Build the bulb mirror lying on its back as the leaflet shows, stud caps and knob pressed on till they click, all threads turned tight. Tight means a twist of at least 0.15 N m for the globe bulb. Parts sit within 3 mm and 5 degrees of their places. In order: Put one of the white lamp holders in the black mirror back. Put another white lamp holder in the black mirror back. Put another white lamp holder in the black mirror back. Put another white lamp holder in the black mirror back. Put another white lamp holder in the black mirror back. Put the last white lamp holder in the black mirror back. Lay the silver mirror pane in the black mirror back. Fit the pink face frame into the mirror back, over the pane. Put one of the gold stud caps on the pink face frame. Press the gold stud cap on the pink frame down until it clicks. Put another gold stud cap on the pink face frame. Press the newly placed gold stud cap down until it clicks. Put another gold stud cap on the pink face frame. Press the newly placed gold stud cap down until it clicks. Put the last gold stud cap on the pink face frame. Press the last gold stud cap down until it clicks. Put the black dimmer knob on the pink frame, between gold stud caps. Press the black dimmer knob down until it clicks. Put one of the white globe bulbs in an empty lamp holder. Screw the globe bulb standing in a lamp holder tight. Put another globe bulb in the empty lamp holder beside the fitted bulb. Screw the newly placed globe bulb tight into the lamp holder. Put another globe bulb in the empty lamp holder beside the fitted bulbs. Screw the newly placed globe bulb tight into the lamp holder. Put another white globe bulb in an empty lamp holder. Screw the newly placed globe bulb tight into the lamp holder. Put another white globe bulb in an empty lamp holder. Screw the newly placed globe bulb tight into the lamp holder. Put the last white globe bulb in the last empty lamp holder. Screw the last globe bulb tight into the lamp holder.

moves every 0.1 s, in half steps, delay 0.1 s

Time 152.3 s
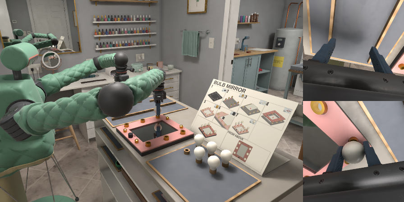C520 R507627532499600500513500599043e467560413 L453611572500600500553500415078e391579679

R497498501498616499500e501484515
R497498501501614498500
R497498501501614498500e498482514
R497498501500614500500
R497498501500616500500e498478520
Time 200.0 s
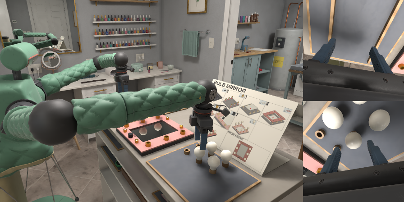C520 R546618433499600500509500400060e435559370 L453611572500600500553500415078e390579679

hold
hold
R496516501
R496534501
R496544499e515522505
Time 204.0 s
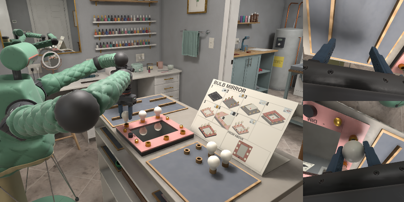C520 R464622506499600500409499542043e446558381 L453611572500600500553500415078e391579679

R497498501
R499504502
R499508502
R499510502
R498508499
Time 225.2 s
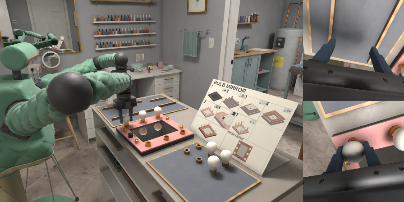C520 R464628506500600500596500529043e441545385 L453611572500600500553500415078e391579679

R497498501500616500500e494470517
R496498501500614500500
R496498499500616500500e492468518
R496498499500616500500
R497498501500616500500
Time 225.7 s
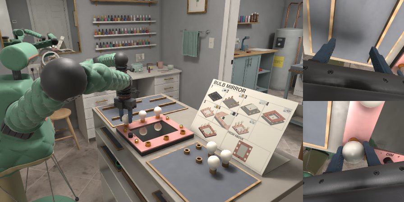C520 R464628506500600500573500431043e437536388 L453611572500600500553500415078e391579679

R497498501500612500500e491458529
R497498501500612500500
R496498501500616500500
R496498501500616500500e481452538
R496498501500616500500
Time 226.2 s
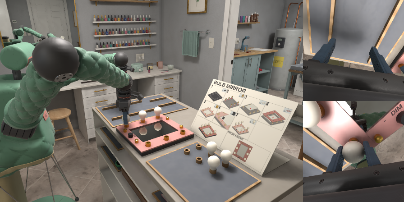C520 R464628506500600500478500402044e431523394 L453611572500600500553500415078e391579679

R497496501500608500500
R498496499500572500500
R498496499500530500493
R498496499
hold
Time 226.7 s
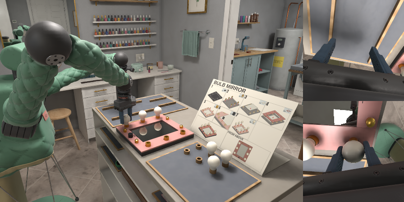C520 R464628506500600501433500426043e426515399 L453611572500600500553500415078e391579679

hold
hold
R498496499498502499517
hold
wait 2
R497484503500500500500e519518494
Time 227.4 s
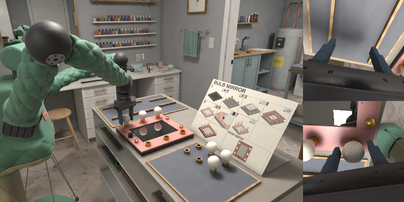C520 R464628506500600500432500426060e426515399 L453611572500600500553500415078e391579679

R497460503e519534475
R506440494500498500500e508530469
R522430484500494500500
R545436471500488500500
R571458456500482500500
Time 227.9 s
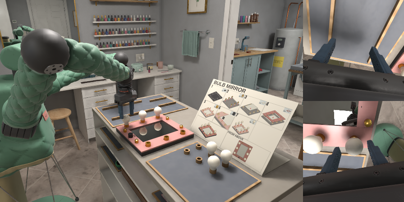C520 R467616504500600500435500424060e425521390 L453611572500600500553500415078e391579679

R587482444500478500500
R593498440498478499500
R593502440499478497500
R590500443499478497500e526544483
R591500441499476497500
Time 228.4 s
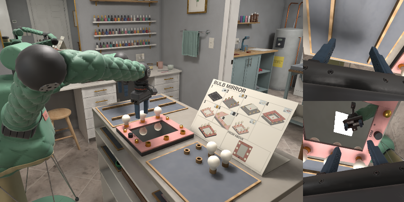C520 R491613488500600500451500413060e428533381 L453611572500600500553500415078e391579679

R591500439500476500500
R593500440500476500500
R592500442499478497500
R590500443499478497500
R588500442499478497500
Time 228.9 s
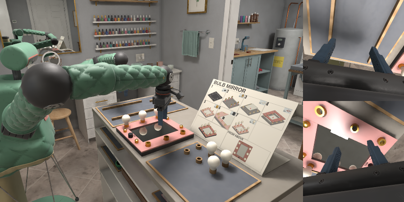C520 R516614472500600500470500405060e432541378 L453611572500600500553500415078e390579679

R591500441498478499500
R590500443498478499500
R592500444501476498500
R590500443501476498500
R588500442499478497500
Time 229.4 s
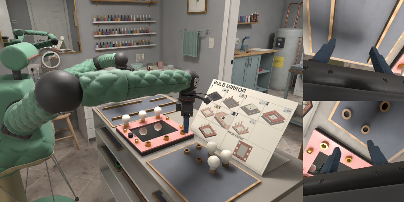C520 R540615456499600501491501400060e439546381 L453611572500600500553500415078e390579679

R587502444499478497500
R577508451499482497500
R555512465501486498500
R533510481501492498500
R513502494498496499500
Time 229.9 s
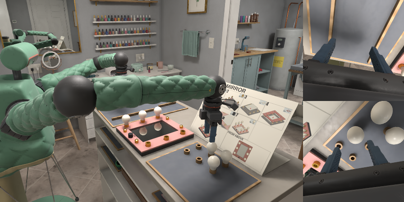C520 R560618443500600501508501400060e446550386 L453611572500600500553500415078e390579679

hold
hold
R496496501
hold
R498500499
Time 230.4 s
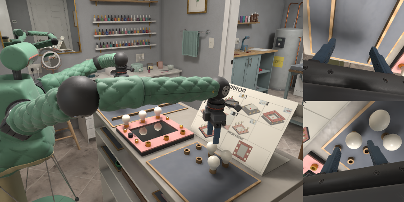C520 R561618442500600500509500400060e446550387 L453611572500600500553500415078e390579679

R496516499
R496532501
R496542501e519528506
R497542501
R496538499
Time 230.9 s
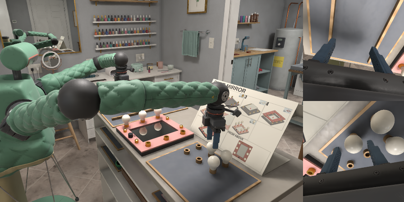C520 R561626442500600500509500400060e448554386 L453611572500600500553500415078e390579679

R496528501501500498478
R496514501
R497502501
hold
R497492501
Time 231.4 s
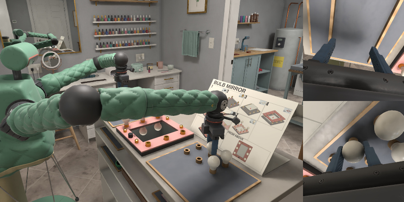C520 R561632442500600500509500400043e448555385 L453611572500600500553500415078e390579679

R495472503
R491452510
R473454539
R457466568500494500500
R456478570499456502500
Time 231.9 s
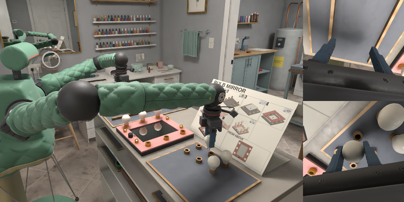C520 R556624450501600500510500401043e446551386 L453611572500600500553500415078e390579679

R466486552499414502500
R474492540500396500500
R474492540500390500500
R472490541500392500500
R469488545500390500500
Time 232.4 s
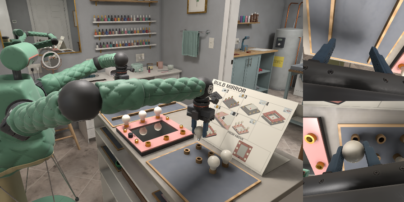C520 R549622462500600500584500446043e447553386 L453611572500600500553500415078e390579679

R471488543502392501500
R471492543502392501500e522520516
R474494542500390500500e522520516
R474492542500388500500e522516518
R472490541500392500500e519512519
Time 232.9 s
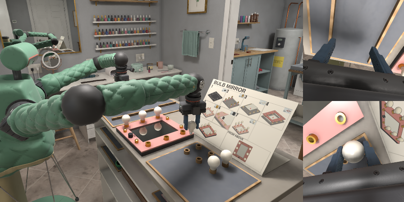C520 R543621473500600500591500541043e449556387 L453611572500600500553500415078e390579679

R472490541500390500500e519512519
R473492539500392500500e519512519
R478496535500392500500e521514519
R484502524500390500500
R489506515500390500500
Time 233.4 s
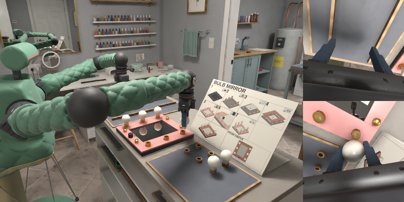C520 R537620483500600500514500599043e452559388 L453611572500600500553500415078e390579679

R490508511502392501500
R490506511502398501500e518524510
R493504508500434500500
R497500503501476498500
R497496501
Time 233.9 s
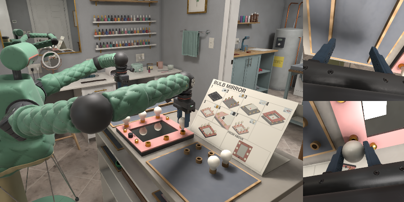C520 R536622485500600500448500585043e453562388 L453611572500600500553500415078e390579679

R496496501500500500500
hold
R497502501
R500510500e509492518
R500512500e506486519
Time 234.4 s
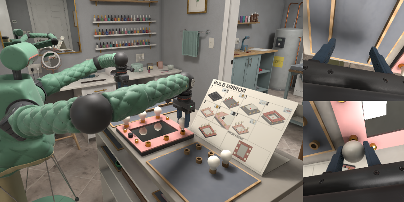C520 R536624484500600500448500585043e453562388 L453611572500600500553500415078e390579679

R497506501e506486519
R496502501e508494515
R496502501500506500500
R497500501500546500500
R497500501500588500500
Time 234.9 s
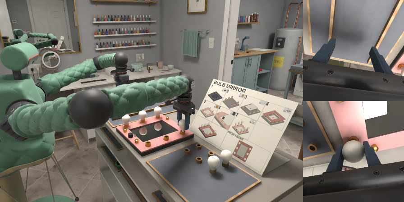C520 R536626484500600500459500591043e452559389 L453611572500600500553500415078e390579679

R497500501500612500500
R497500501500614500500e506486519
R497498501500614500500
R496500501500616500500
R496500501500616500500
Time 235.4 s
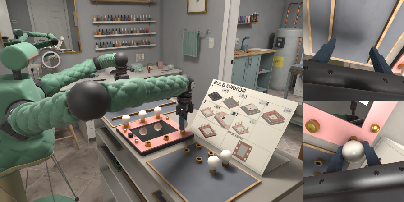C520 R536626484500600500558500582043e451553391 L453611572500600500553500415078e390579679

R497498501500614500500e505482523
R497500501500616500500
R497500501500614500500
R497500501500608500500
R497498501500602500500e507486523
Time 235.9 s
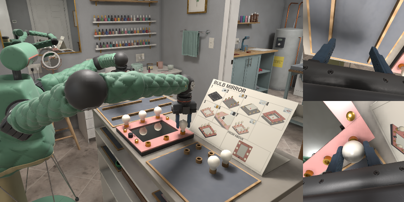C520 R536626484500600500600500493043e449546395 L453611572500600500553500415078e390579679

R497500501500604500500e510494520
R497500501500612500500
R497500501500614500500
R497500501500614500500
R497500501498616499500
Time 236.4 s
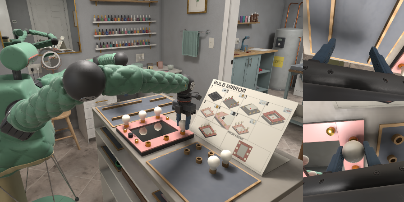C520 R536626485500600500548500412043e448539398 L453611572500600500553500415078e391579679

R497500501500614500500
R497500501500614500500
R497500501500616500500
R497500501500616500500
R497500501500616500500
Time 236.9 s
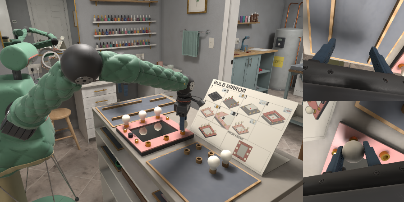C520 R536626485500600500448500414043e445528406 L453611572500600500553500415078e391579679

R497500501500616500500
R498500499500614500500
R498498499498580499500
R498498499498536499500
hold
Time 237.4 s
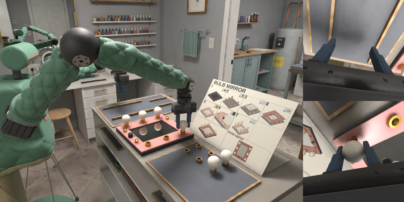C520 R536626485500600500403500476043e442519415 L453611572500600500553500415078e391579679

hold
R498498499500500500510
hold
hold
R497498503499498497500
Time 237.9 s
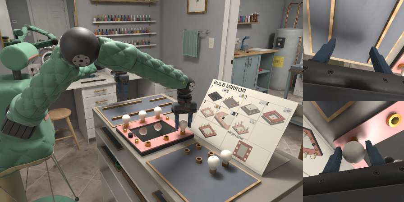C520 R537627484499600500403499477053e442520415 L453611572500600500553500415078e391579679

hold
R496494501500466500500
R496494499500420500500e526542479
R498498499500394500500
R497498501500386500500
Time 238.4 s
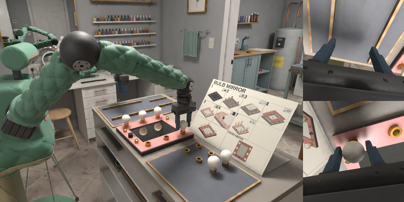C520 R536626485500600500424500435053e443525410 L453611572500600500553500415078e391579679

R497498501500384500500
R497496501500384500500
R496496501500386500500
R496496501500386500500
R497496501500386500500
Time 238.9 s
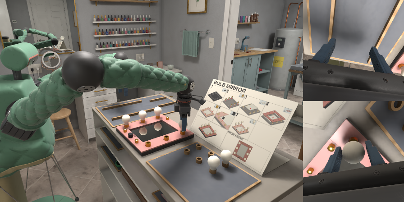C520 R536626484500600500518500402053e447537399 L453611572500600500553500415078e390579679

R497496501500384500500
R497496501500386500500
R497496501500384500500
R497496501500386500500
R496498501500386500500
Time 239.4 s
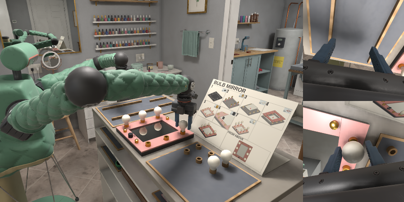C520 R536626485500600500594500467053e450547394 L453611572500600500553500415078e390579679

R497498501501386498500
R497496501500386500500
R497496501500384500500
R497496501500384500500
R496498501500388500500
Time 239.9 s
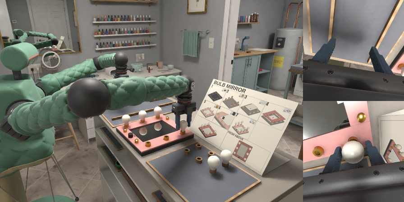C520 R536627485500600500576500565053e451553391 L453611572500600500553500415078e390579679

R496496501500384500500
R497496501501386498500e518530504
R497496501500386500500
R497496501500386500500
R497496501500386500500
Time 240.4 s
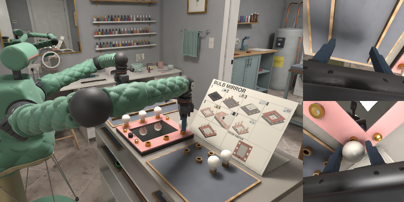C520 R536626485500600500481500598053e453559389 L453611572500600500553500415078e390579679

R496496501500420500500
R496496501500464500500
hold
R498496499500500500485
hold
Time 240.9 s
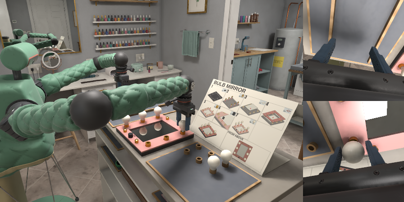C520 R536626485500600500448500585052e453560389 L453611572500600500553500415078e390579679

hold
hold
hold
R497498501501534498500e511506512
R497498501501578498500
R497498501500608500500
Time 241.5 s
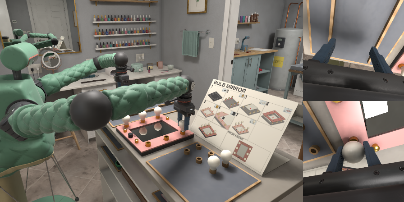C520 R536626484500600500471500596043e453560389 L453611572500600500553500415078e390579679

R497498501500616500500
R497498501500616500500e506486519
R497498501500614500500
R497498501500616500500
R497498501501618498500
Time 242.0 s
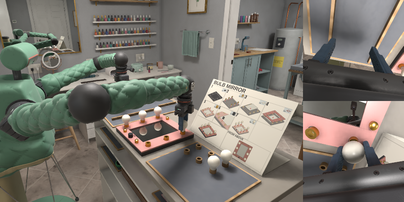C520 R536627484499600500569500573043e452554391 L453611572500600500553500415078e390579679

R497498501501614498500e506482521
R497498501500612500500
R497498501500614500500
R497498501498616499500
R497498501498614499500
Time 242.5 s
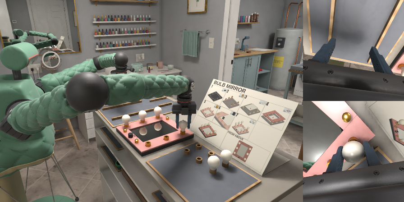C520 R536627485500600500597500477043e450547394 L453611572500600500553500415078e390579679

R497498501500614500500e504478527
R498498499501616498500
R498498499500616500500
R497498501498616499500
R497498501498616499500
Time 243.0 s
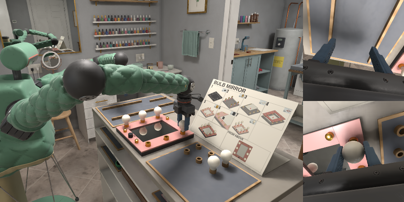C520 R536627485500600500529501404043e448538399 L453611572500600500553500415078e391579679

R497498501498614499500
R498498499500616500500
R497498501500614500500
R497498501500616500500
R497498501498616499500
